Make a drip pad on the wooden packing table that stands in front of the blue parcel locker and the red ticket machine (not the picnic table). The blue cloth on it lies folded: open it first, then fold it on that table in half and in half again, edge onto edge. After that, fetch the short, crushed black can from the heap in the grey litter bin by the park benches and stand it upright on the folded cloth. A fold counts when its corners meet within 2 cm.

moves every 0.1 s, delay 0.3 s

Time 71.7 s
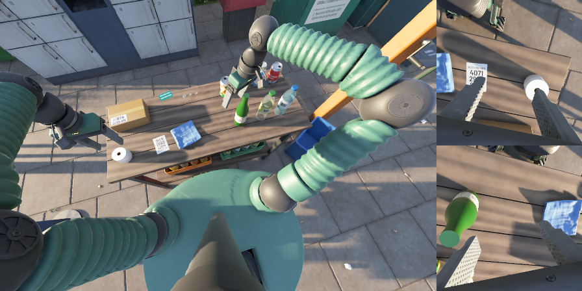C569 R523626348485599502421489439084e587555286 L403624297500600500404500471067e446537235

R538496490497514494500
R519497494498507496500
R507498498499503498500
R501498499
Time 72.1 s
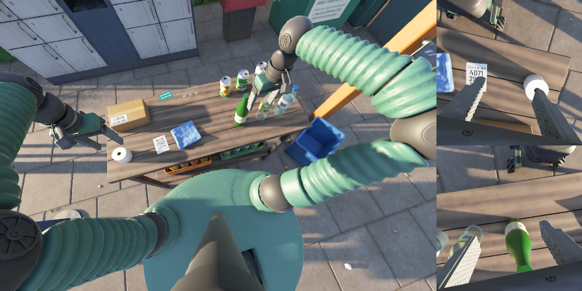C569 R545625342497600501406498465084e589552275 L403624297500600500404499471067e446537235

hold
hold
hold
hold
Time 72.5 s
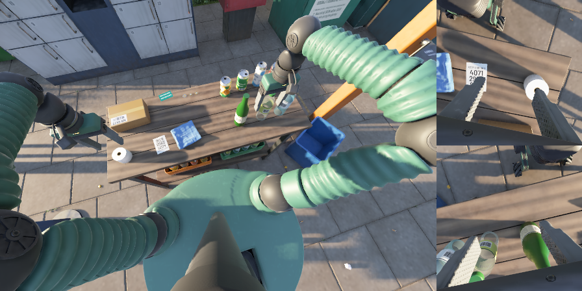C569 R551624341500600500404500472084e589551273 L403624297500600500404499471067e446537235

B495498496
B486495490
R501498497 B475492484
B465490477
B457488471
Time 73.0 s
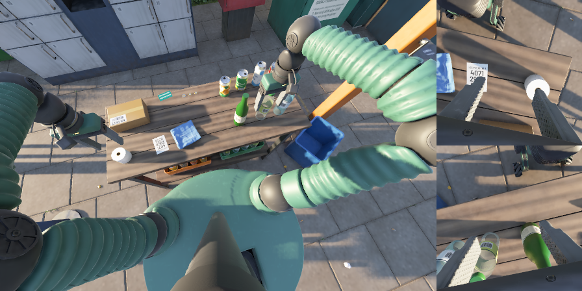C569 R551624341501600499404501472084e590551272 L403625297500600499404500471067e448537233

B450485466
B444484462
B439483459
B436483457
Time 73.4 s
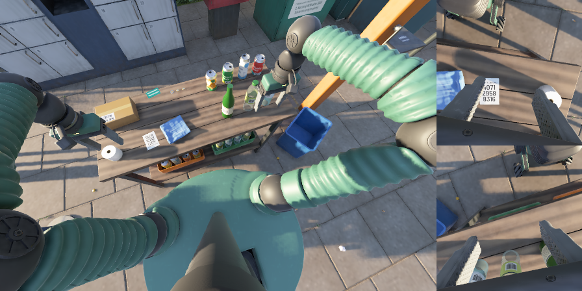C569 R551624341501600500404500472084e587551276 L403624297500600500404500471067e446537236

B435482456
B436482457
B439483459
B444484461
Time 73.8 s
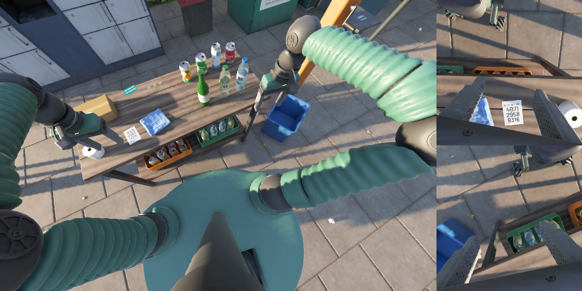C569 R550624341500600500404500472084e588551273 L402624297499600500404499471067e446537235

B449485465
B456487470
B465490476
B475493482
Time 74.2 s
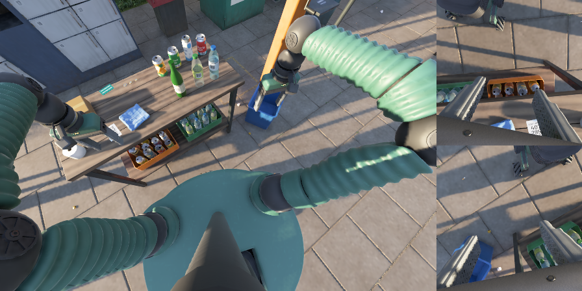C569 R550624341500600500404500472084e587551274 L402624297499600500404499471067e445537235

B484495489
hold
B499497497
B498493493
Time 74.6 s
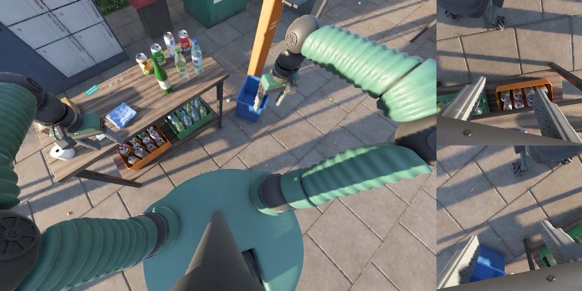C569 R549624342500600500404500472084e586551276 L402624297499600500404499471067e444537236

B495487488
B493481483
B491476478
B489472473
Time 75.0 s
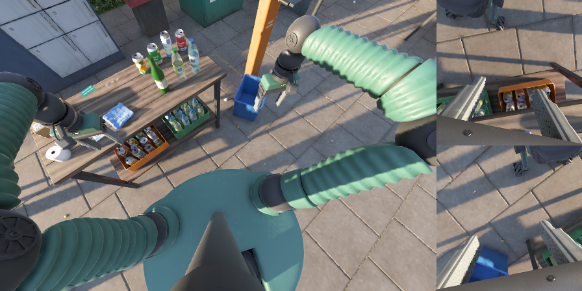C569 R551624341501600500404501472084e589551273 L403625297500600500404500471067e447537234

B487468469
B485464465
B482460460
B480456456
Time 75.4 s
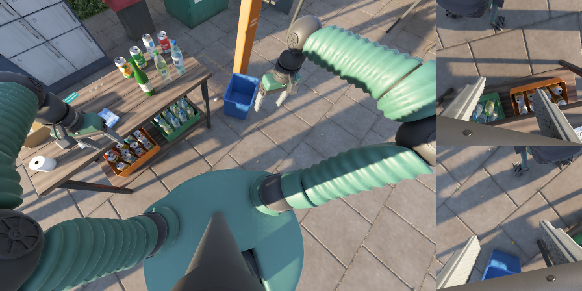C569 R551624341501600500404500472084e587551274 L403624297500600500404500471067e446537235

B479452452
B478449449
B476445446
B475442443
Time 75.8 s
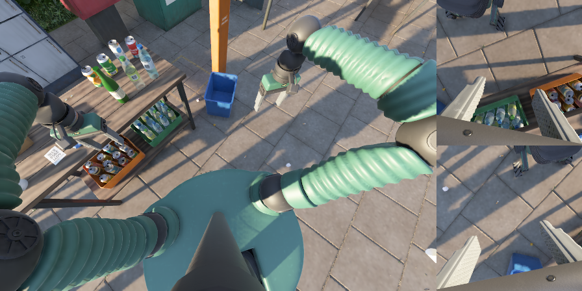C569 R551624341501600500404500472084e586551275 L403624297500600500404500471067e445537234

B473440441
B472438438
B471436436
B471435435
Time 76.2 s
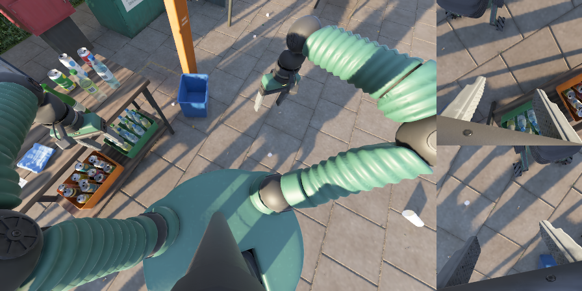C569 R551624341500600500404500472084e585551275 L403624297500600499404500471067e444537234

B470434434
B470433434
B469433433
B469433433
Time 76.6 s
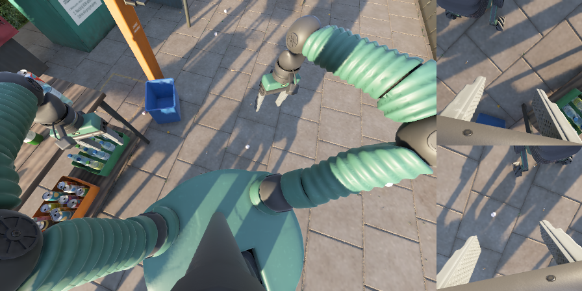C569 R550624341500600500404500472084e584551275 L403624297500600499404499471067e443537233

B470433433
B470434434
B470435435
B471437437
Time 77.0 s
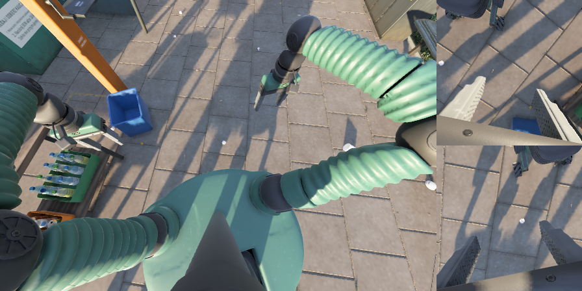C569 R550624341500600500404500472084e583551275 L403624297499600499404499471067e442537233

B473439439
B474441441
B475443443
B476445446
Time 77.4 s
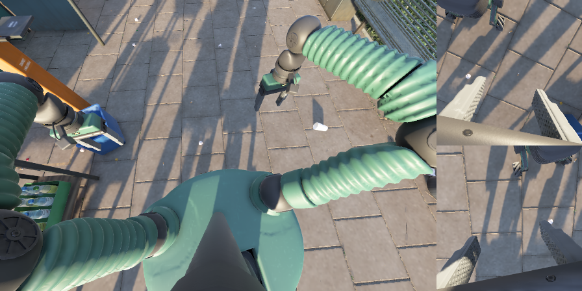C569 R550624341500600500404500472084e583551275 L402624297499600499404499471067e442537233

B478449450
B479452453
B481456456
B483460461
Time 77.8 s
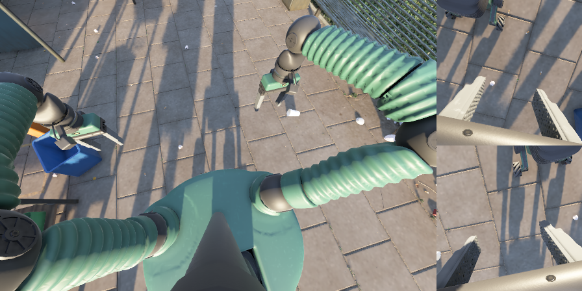C569 R550624341500600500404500472084e587551273 L402624297499600499404499471067e445537235

B485465465
B487469469
B489473473
B491477478
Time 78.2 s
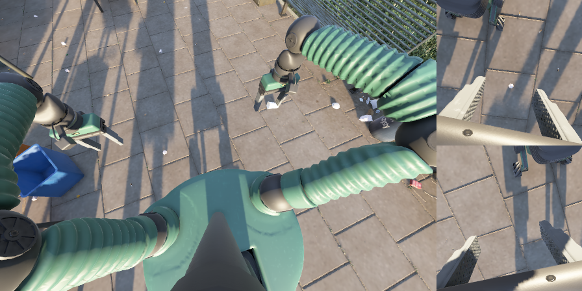C569 R550624341500600500404500472084e584551274 L402624297499600499404499471067e442537234

B493482483
B495488488
B497493493
hold
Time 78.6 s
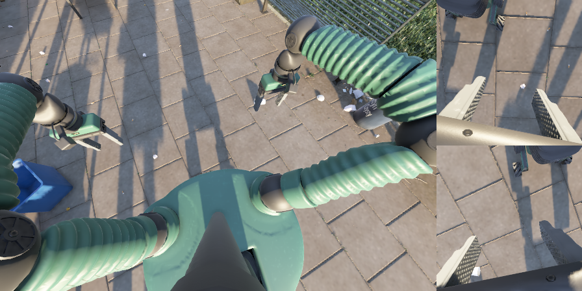C569 R549624341500600500404500472084e587551273 L402624297499600500404499471067e445537235

B503498497
B508496493
B513492487
B517489482
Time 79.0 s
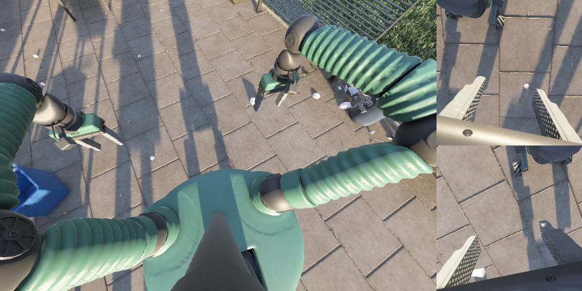C569 R549624341500600500404500472084e587551273 L402624297499600500404499471067e445537235

B521486478
B525483474
B530480469
B534478464
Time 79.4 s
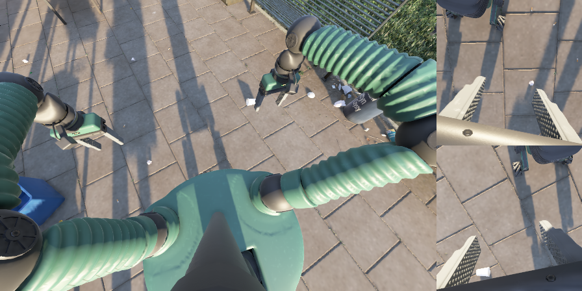C569 R551624342501600500404501472084e589551274 L403624297500600500404500471067e447537236

B537475460
B540473457
B544470453
B547468450
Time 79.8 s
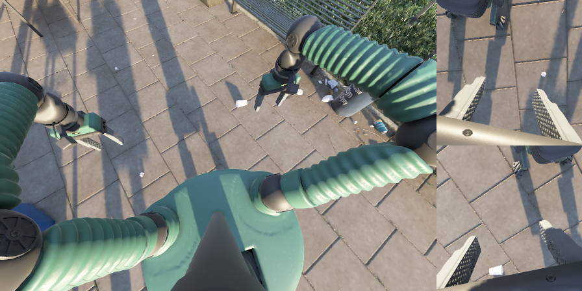C569 R551624342500600500404500472084e588551273 L403624297500600500404500471067e446537232

B549465447
B552464444
B554462441
B556461439
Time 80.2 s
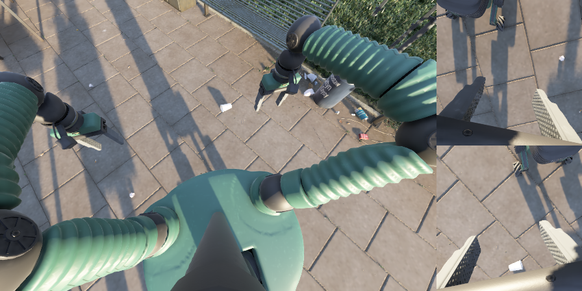C569 R551624341501600500404500472084e588551272 L403624297500600500404500471067e446537231

B557459438
B558458437
B559458436
B560458435
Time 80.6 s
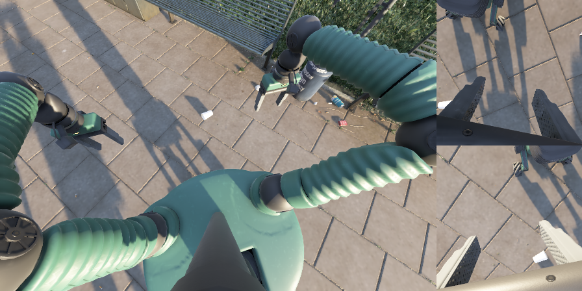C569 R551624341500600500404500472084e588551272 L403624297500600500404500471067e446537230

B561457434
B560457434
B559457435
B559458436
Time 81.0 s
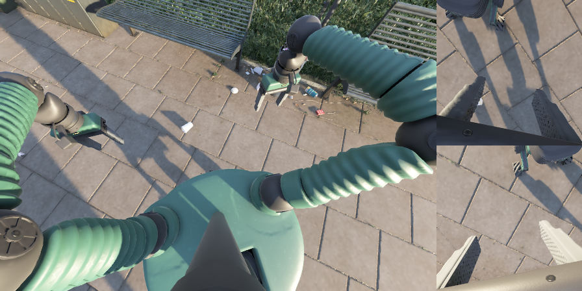C569 R551624341500600500404500472084e587551271 L403624297500600500404500471067e446537230

B558459437
B556460439
B555462441
B553463443
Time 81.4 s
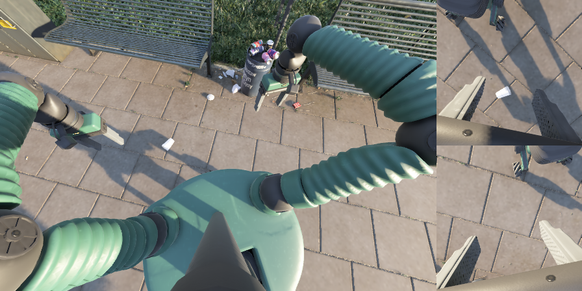C569 R551624341500600500404500472084e587551271 L403624297500600499404500471067e446537230

B550465446
B548467449
B545469452
B542471455
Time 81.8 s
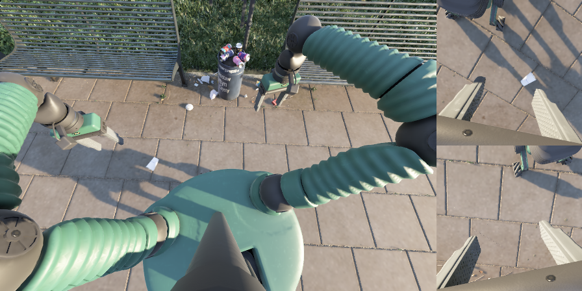C569 R551624341500600500404500472084e587551271 L403624297500600499404500471067e446537230

B538474459
B534477463
B531479467
B527482471
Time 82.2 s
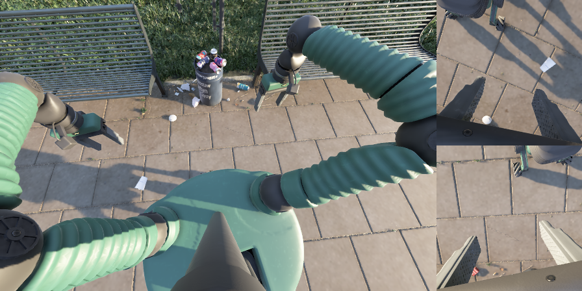C569 R550624341500600500404500472084e587551271 L403624297499600499404499471067e446537231

B523485475
B518488480
B514491486
B509494491
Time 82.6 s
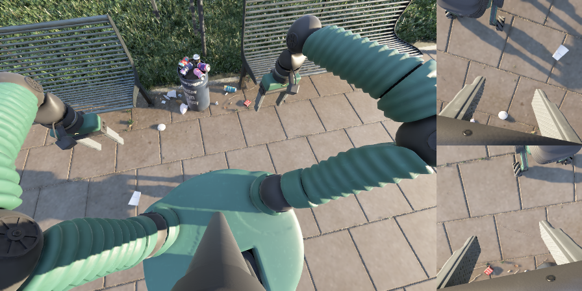C569 R550624341500600500404500472084e588551272 L402624297499600499404499471067e446537234

B505497495
B503499498
B505501500
B510502500
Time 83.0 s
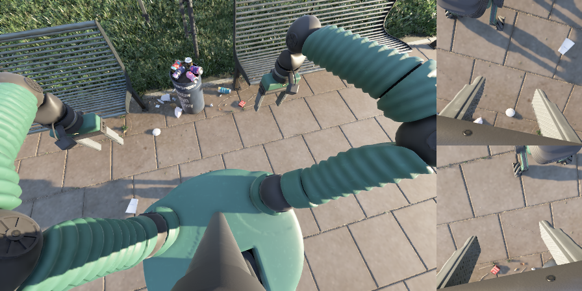C569 R550624341500600500404500472084e588551272 L402624297499600499404499471067e446537234

B517502500
B523502500
B528503500
B533503500
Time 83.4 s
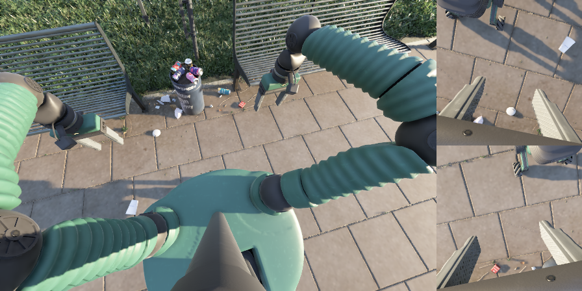C569 R550624342500600500404500472084e588551275 L402624298499600500404499471067e446537236

B538504500
B543505500
B547505500
B551505501
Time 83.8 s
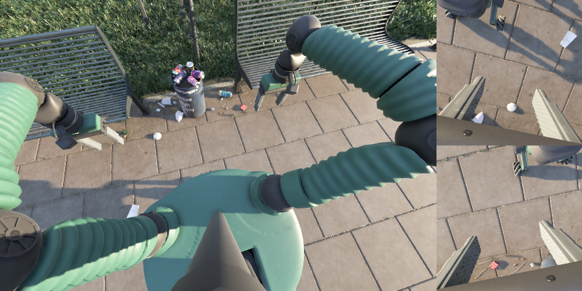C569 R550624341500600500404500472084e589551272 L402624297499600500404499471067e447537234

B555506501
B559507500
B562507500
B565507500
